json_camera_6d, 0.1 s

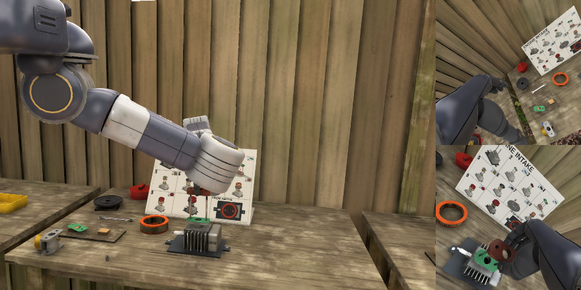R -61 139 1083, -3 98 18, 15 -17 97, 31, tips 15 22 125, 21 68 125, 5 68 125, -12 67 122, -28 65 109. L -450 -185 968, -3 98 18, -18 17 -97, 96, tips 15 12 123, 21 -106 124, 4 -106 125, -13 -107 122, -28 -104 102. Base. Camera 533, 3 -98 -18
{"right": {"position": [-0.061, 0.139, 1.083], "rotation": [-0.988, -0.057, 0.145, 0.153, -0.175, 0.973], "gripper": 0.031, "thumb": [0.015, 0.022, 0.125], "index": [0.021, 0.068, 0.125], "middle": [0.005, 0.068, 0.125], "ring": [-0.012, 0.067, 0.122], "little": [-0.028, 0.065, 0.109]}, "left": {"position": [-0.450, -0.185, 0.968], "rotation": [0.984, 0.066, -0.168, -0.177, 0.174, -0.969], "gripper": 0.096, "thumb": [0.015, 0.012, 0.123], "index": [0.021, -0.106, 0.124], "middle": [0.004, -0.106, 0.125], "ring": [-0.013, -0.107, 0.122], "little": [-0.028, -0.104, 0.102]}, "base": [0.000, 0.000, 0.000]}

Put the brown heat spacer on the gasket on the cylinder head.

{"right": {"position": [-0.061, 0.151, 1.085], "rotation": [-0.988, -0.055, 0.144, 0.151, -0.172, 0.973], "gripper": 0.017, "thumb": [0.015, 0.037, 0.122], "index": [0.021, 0.060, 0.123], "middle": [0.004, 0.065, 0.124], "ring": [-0.012, 0.063, 0.121], "little": [-0.028, 0.066, 0.109]}, "left": {"position": [-0.450, -0.185, 0.969], "rotation": [0.984, 0.065, -0.168, -0.177, 0.174, -0.969], "gripper": 0.096, "thumb": [0.015, 0.012, 0.123], "index": [0.021, -0.106, 0.124], "middle": [0.004, -0.106, 0.125], "ring": [-0.013, -0.107, 0.122], "little": [-0.028, -0.104, 0.102]}, "base": [0.000, 0.000, 0.000]}
